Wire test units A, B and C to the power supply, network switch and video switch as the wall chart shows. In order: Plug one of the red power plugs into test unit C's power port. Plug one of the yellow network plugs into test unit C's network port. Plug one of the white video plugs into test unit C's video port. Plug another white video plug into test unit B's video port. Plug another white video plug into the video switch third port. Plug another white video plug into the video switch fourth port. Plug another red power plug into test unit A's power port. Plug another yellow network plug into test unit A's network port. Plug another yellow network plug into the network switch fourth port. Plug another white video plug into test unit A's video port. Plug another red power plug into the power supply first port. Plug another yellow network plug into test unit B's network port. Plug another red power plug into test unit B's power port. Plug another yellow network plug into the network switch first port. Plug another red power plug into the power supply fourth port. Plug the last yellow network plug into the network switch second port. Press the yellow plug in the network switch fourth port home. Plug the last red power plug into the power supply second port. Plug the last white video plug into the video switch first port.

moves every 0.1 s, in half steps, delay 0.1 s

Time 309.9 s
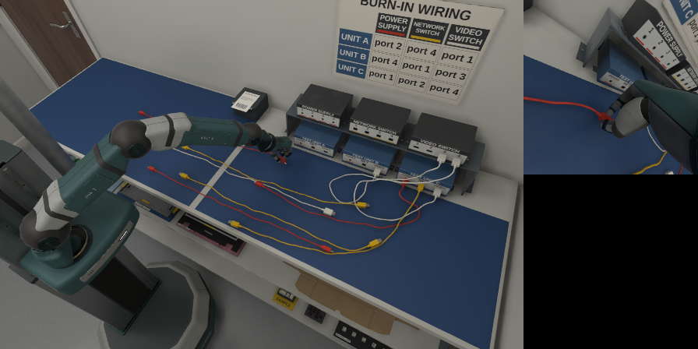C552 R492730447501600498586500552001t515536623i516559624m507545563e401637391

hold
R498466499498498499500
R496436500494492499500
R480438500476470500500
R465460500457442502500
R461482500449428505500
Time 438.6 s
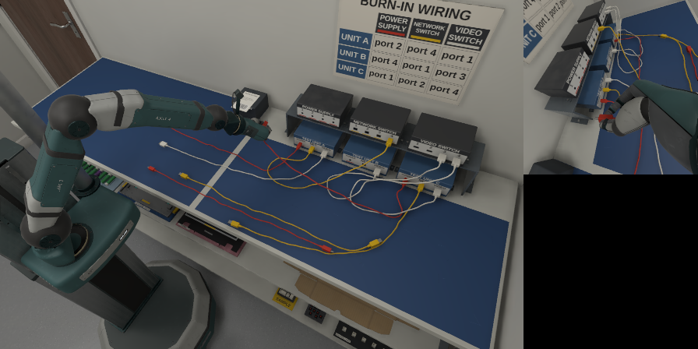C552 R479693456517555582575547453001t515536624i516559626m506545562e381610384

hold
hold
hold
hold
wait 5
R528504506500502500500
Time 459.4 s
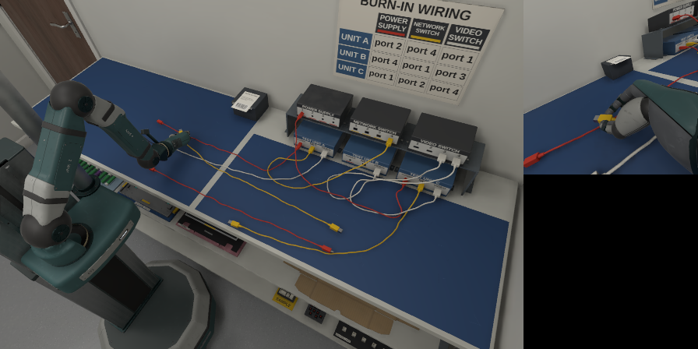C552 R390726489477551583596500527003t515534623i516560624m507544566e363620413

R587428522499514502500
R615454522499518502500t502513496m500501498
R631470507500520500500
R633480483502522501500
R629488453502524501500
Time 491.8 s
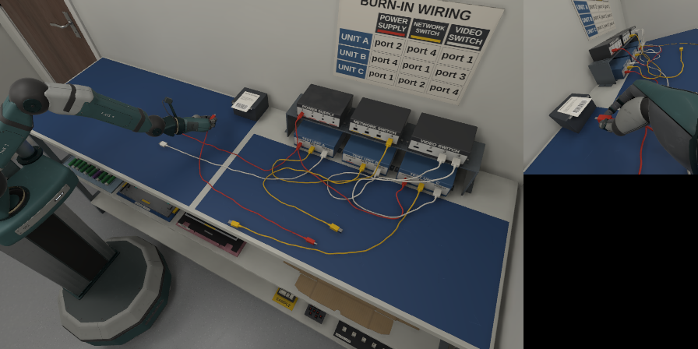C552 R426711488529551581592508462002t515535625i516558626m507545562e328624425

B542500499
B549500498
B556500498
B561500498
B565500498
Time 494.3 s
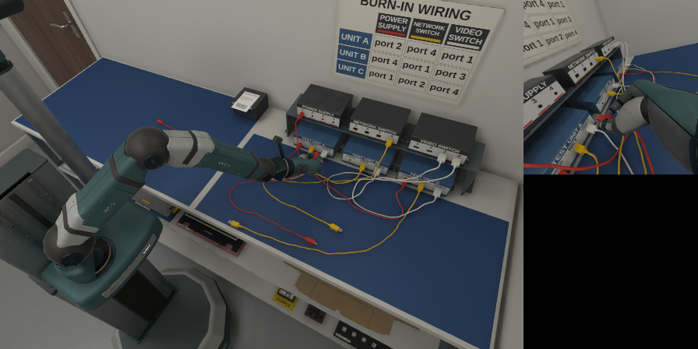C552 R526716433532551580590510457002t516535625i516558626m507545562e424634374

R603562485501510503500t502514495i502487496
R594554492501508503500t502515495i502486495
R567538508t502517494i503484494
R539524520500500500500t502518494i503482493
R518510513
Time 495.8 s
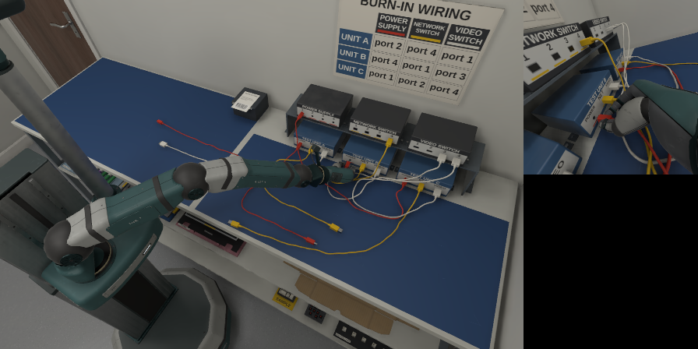C552 R550732436535552578588511454002t516535624i516558626m507545562e434664376

R503498503500500500500
R503500503
R502500505
R502500505
R500500504t501510497
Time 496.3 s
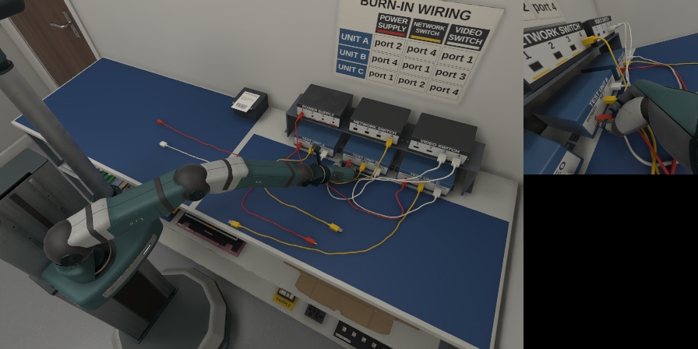C552 R551731437534552578588511454002t516535624i516558626m507545562e434665376

Rt501512497i502489497
Rt501513496i502487496
Rt502515495i503485495
R500500504t503521492i504478491m500500501
R501500507500498500500t503528488i505471486
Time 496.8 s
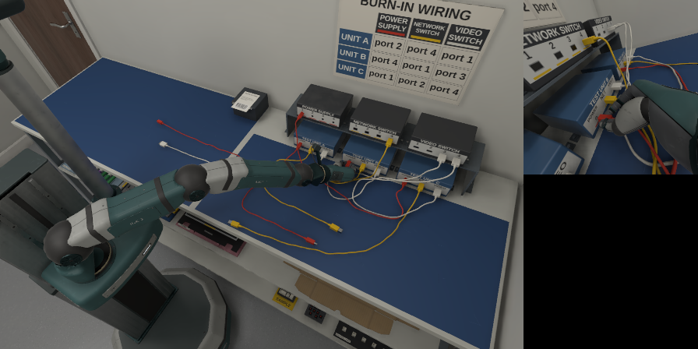C552 R551731437534552578588511454001t516536624i516559626m507545562e434665376

R500500511i505471486
R500500513
R500500515t504527488
R499500517
R501500518
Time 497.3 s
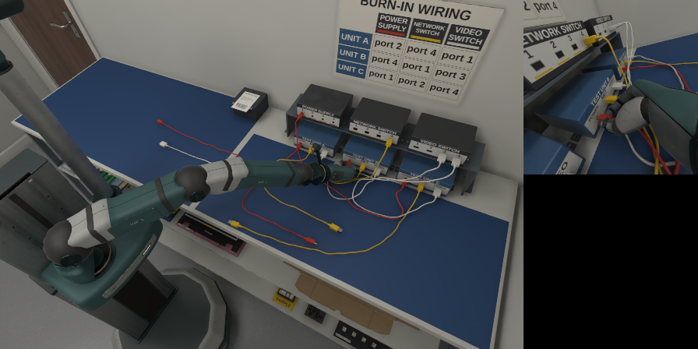C552 R551731438534552578588511455000t516537624i516559626m507545563e434667376

R501500518498498499500
R500502520
R501502522501498498500
R500502524t503527488m500500499
R499502522500498500500
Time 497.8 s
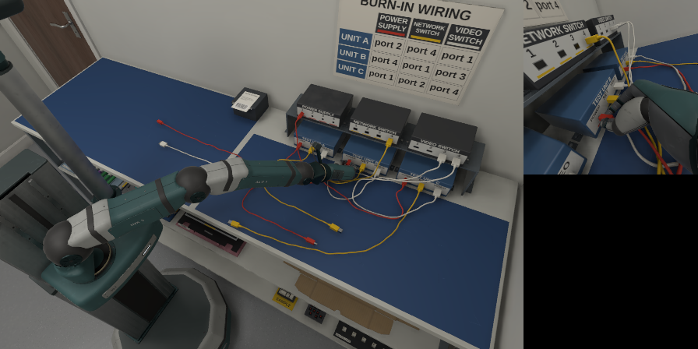C552 R552731439534552579589511455000t516537624i516559626m507545563e434668377

R496500518
R499500513
R500500511
hold
hold
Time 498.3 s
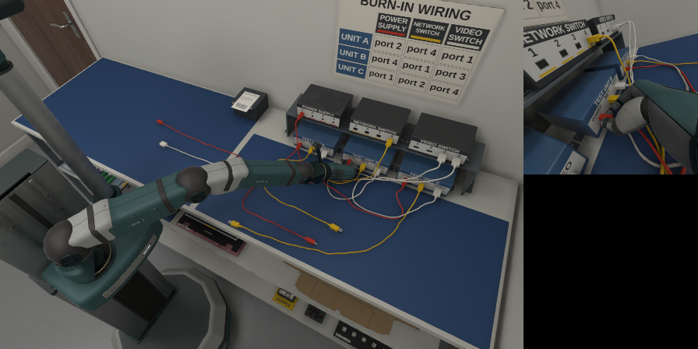C552 R552731439533552578589511455000t516538624i515560626m507545562e434668377

R499500508500500500500t501515495i503482494
R499500502t500501500i500498500
R500500500t500498500i500502500
Rt500497500i499504500
R499498502t500494500i500505499m500500502
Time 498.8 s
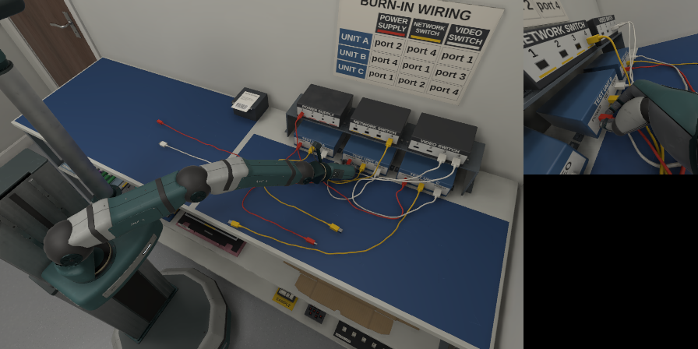C552 R552731439534552578589511455003t516536624i515562627m507545562e434668377

R499492497t500494500m500499505
R493476486500502500500i500501499m500497506
R487460475i500499500m500499504
R477448463500504500500m500500502
R472446456500504500500m500500502
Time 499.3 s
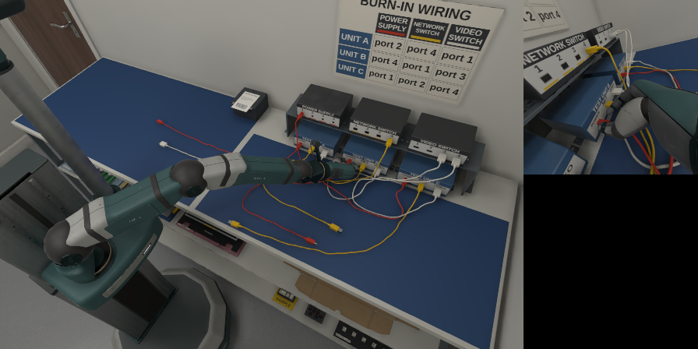C552 R550725435535552578588510454009t515530624i515565626m507543568e433660375

R474454462500504500500
R480466471m500500502
R491482485m500500502
R497494497m499500502
Rm499500502
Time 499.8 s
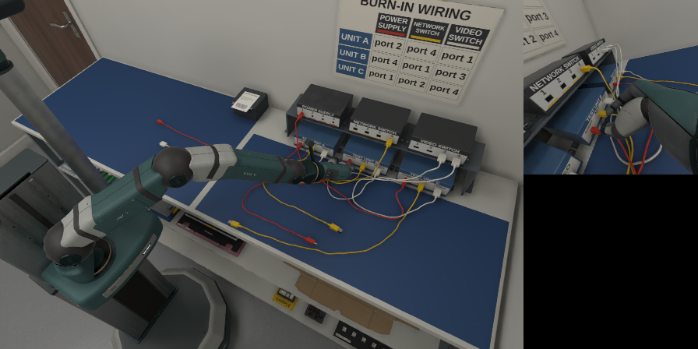C552 R545716427537552577587510452009t515530624i515565626m506543571e429643371

Rm500500502
R499498502m500500502
hold
R484498501496496500500t500494500i500505499m500501502
R454496503485490500500m500501501
R421492504474482499500i500504500
R396490506468476499500
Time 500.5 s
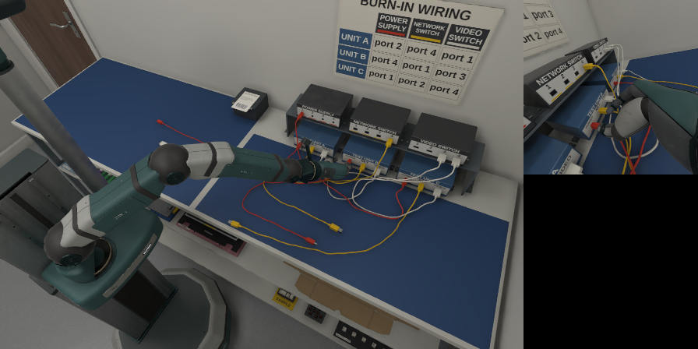C552 R538716428533558575589507456016t515525624i515568625m506544574e425635371

R382490508463470499500
R377490510461466498500
R376490512461464498500
R375490514461462498500
R375492514461460498500
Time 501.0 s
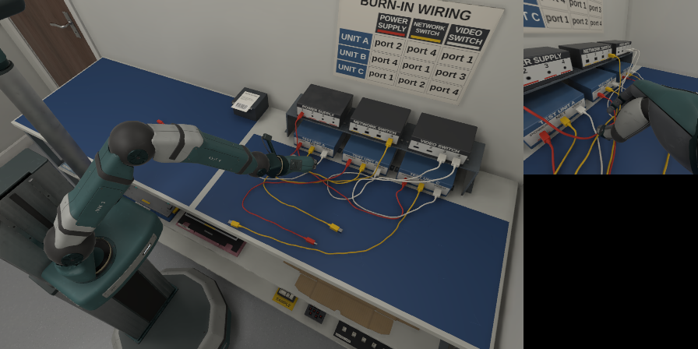C552 R509714428517578560598494480018t515524624i515569626m506544574e412618370

R373492515463460499500
R372492516463458499500
R372492516464454497500
R372492516465452495500
R370494516467450496500
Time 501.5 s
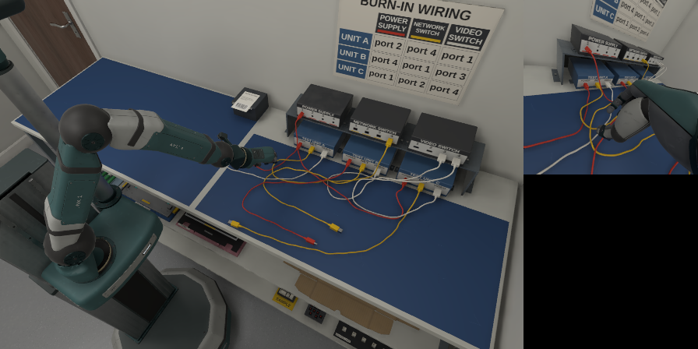C552 R475712430502594534597490522018t515524624i515569626m506544574e395604368

R372494516469450495500
R374494515469448495500
R386494514474452495500
R408496513480460495500
R440498510486474498500
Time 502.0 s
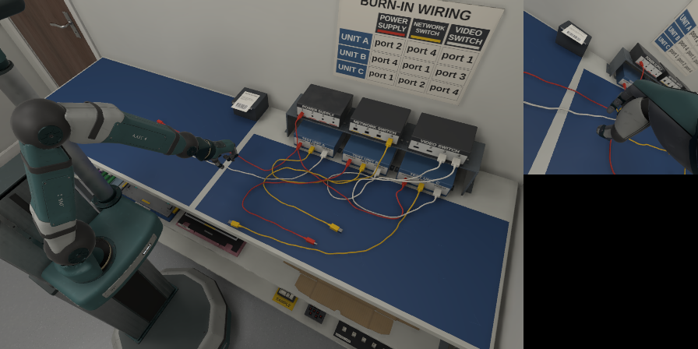C552 R442711431500600506576496565018t515524624i515569626m506544574e379596364

R473498507493488501500
hold
hold
hold
R497500501
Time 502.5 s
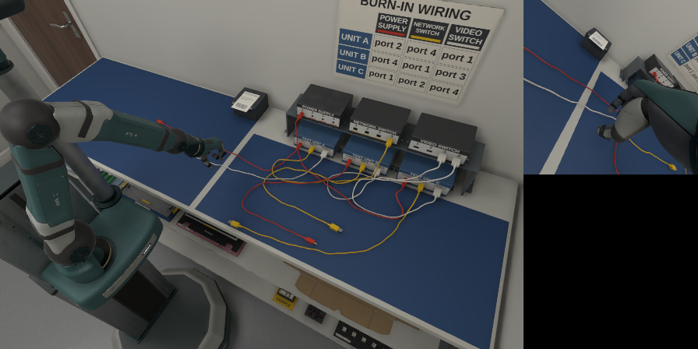C552 R435710432500600500568500574018t515524624i515569626m506544574e375595363

hold
R498502499
hold
hold
hold
R499500502 B502500499
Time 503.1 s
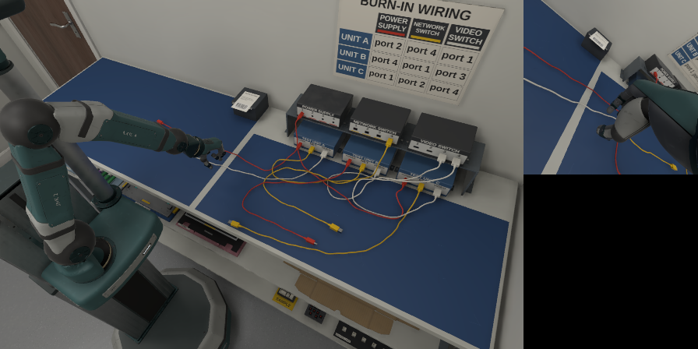C552 R434711432500600500568500574018t515524624i515569626m506544574e375595363

B507500499
R501500498 B515500500
B524500501
B531500500
B538500500
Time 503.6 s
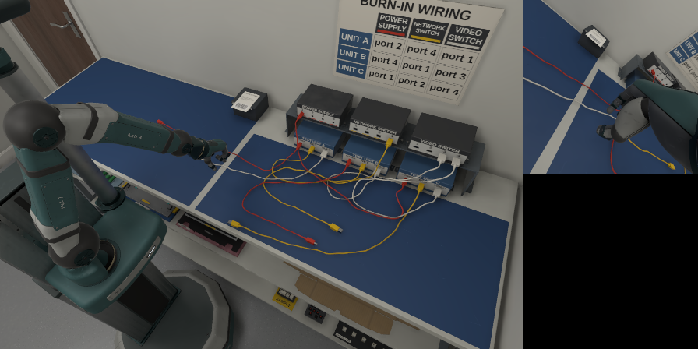C552 R439711429500600500568500574018t515524624i515569626m506544574e381595360

B545500500
B551500501
B556500501
B560500501
B564500501
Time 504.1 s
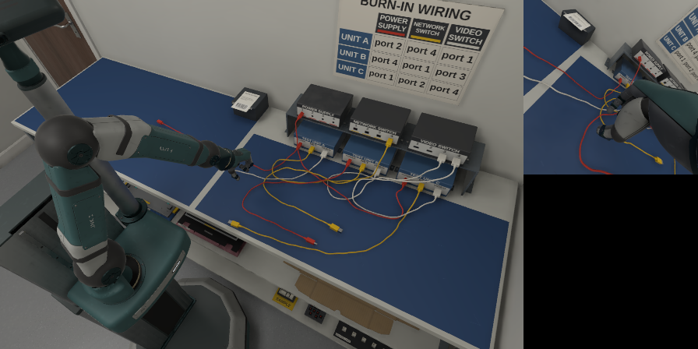C552 R461711416500600500567500574018t515524624i515569626m506544574e403595347

R500500500 B567500501
B569500501
B570500501
B570500501
B569500501
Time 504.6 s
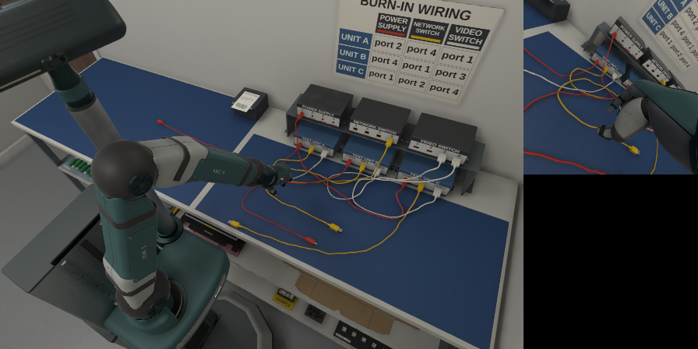C552 R496711396500600500567500574018t515524624i515569626m506544574e441595325

B567500501
B564500501
B561500500
B557500500
B551500501
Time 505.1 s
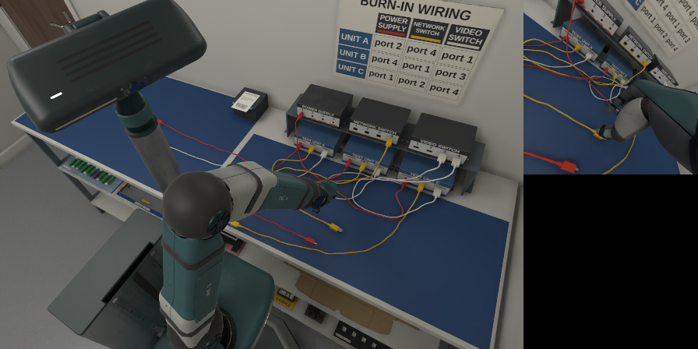C552 R527711379500600500567500574018t515524624i515569626m506544574e471595307

B545500501
B538500501
B531500500
B524500500
B516500500
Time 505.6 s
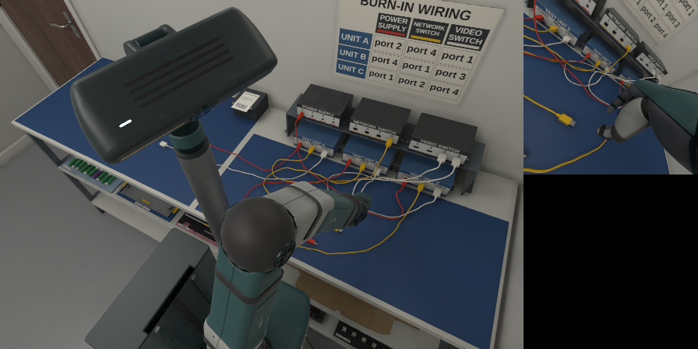C552 R546711368500600500567500574018t515524624i515569626m506544574e489595298

B508500500
hold
hold
hold
hold
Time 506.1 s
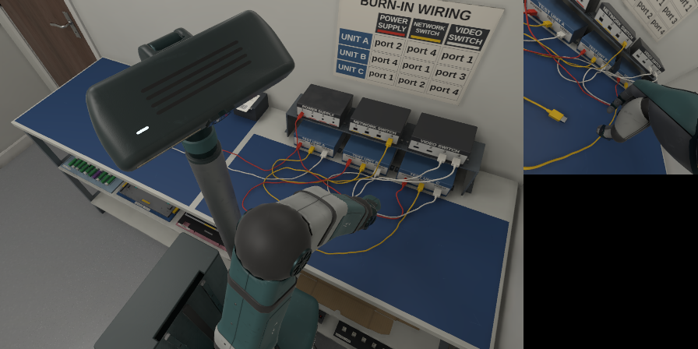C552 R548711367500600500567500574018t515524624i515569626m506544574e490595297

R480522506502498501500
R459544512503498503500
R457550513503498503500
R461544513503498503500
R476526509
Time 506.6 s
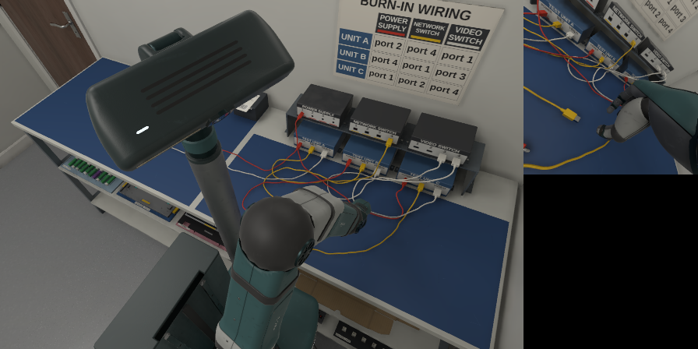C552 R541719369498600501566500576018t515524624i515569626m506544574e492597302

R489510504
hold
R498498499500500500500
R497502503
R484520517500496500500
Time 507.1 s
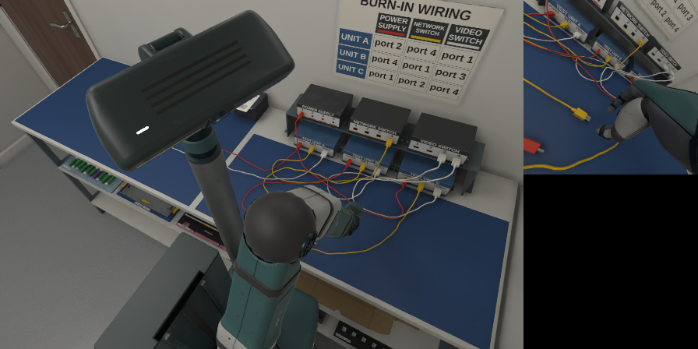C552 R538722370497600502565500576018t515524624i515569626m506544574e493598303

R470540532500490500500
R466550535500490500500
R472550529502492501500
R484540517
R492530507
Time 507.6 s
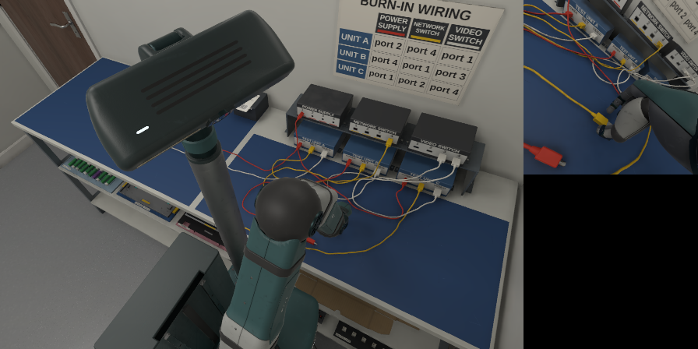C552 R532734377496600502559500580018t515524624i515569626m506544574e497604314

R497516501
R498506499
hold
hold
Rt500505500i500495500
hold
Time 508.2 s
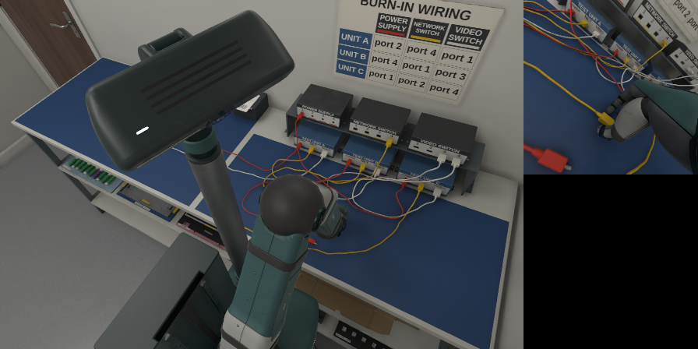C552 R532735377496600503559500580018t515524624i515569625m506544574e497605316

Rt500505500i500494500
Rt500504500i501493500
Rt500504500i501492499
Rt500504500i501491499
Rt500504500i501490499
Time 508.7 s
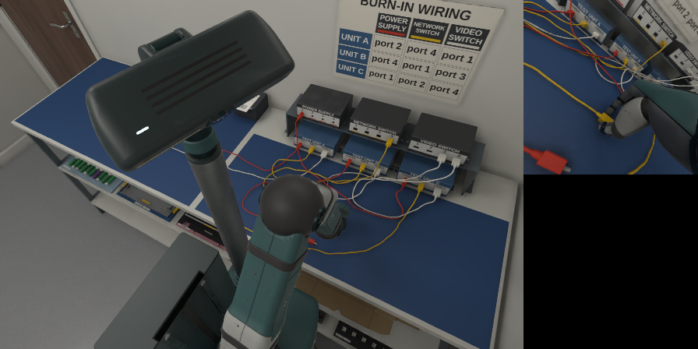C552 R532735378497600504559499580009t516531624i515566626m506544574e497605316

Rt500504500i501491499
Rt499504500i501490499
Rt499500500i501489499
Rt500505498i501489497
Rt501511496i503484494m500500497
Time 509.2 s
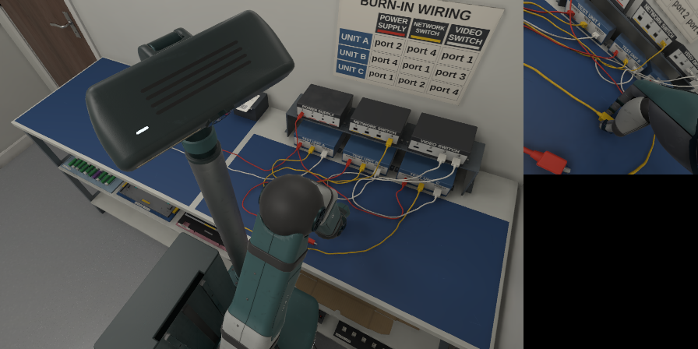C552 R532735378497600504559499580004t515534625i515562628m506544574e497605316

Rt502517494i504480492
Rm500500497
Ri503480493m500500497
Rm500500497
R497492497m500500497
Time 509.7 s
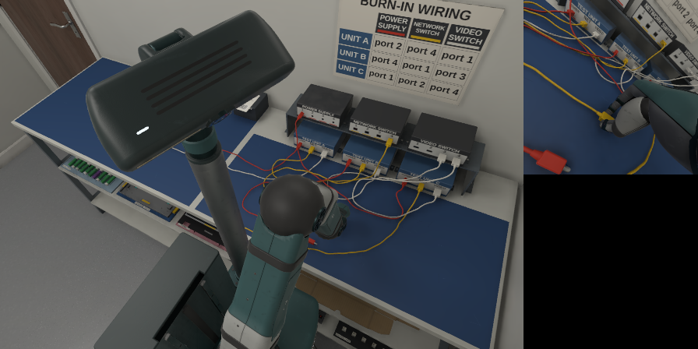C552 R532735378497600504560499580002t515535624i516560627m506544570e497605316

R500468496
R501462498m500500497
R498478499
hold
Rm500500497
